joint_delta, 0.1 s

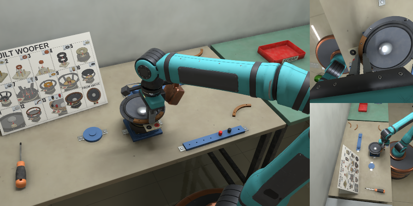R joints -44 -21 125 0 77 125, 327 256 122, 0 0 -100, 99 15 0, 10. Camera -450 467 901, 72 -21 -66, -25 -97 3

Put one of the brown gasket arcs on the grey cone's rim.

R500500501500499500515
